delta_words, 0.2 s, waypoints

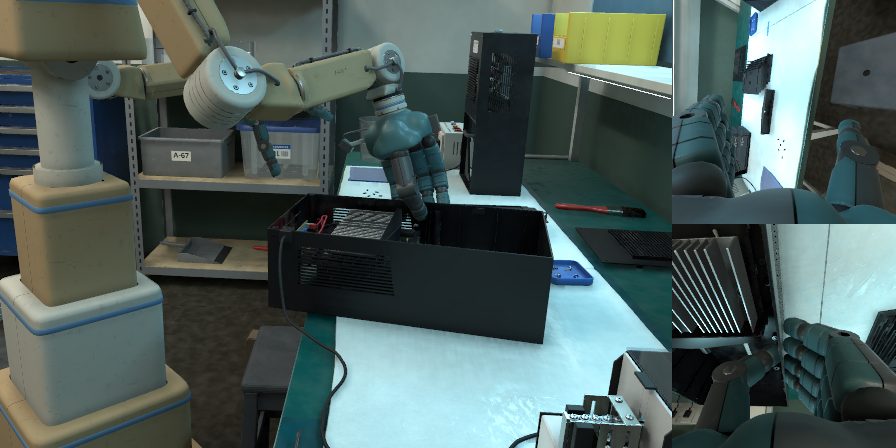R 165 324 1172, 33 94 -12, 29 2 96, 0, tips 0 -15 180, 43 10 183, 14 10 183, -14 10 183, -43 10 183. L -90 285 1622, 75 58 -33, -64 76 -11, 156, tips 0 97 180, 43 -93 183, 14 -93 183, -14 -93 183, -43 -93 183. Camera 1225, 1 30 95, 100 -2 0

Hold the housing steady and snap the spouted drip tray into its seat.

R left 1 up 2 away 32 tipaway 1 cw 3t500527486i500489495m500488495r500488495l500488495 L right 7 down 13 near 9 tipaway 4 cw 8 tipright 2
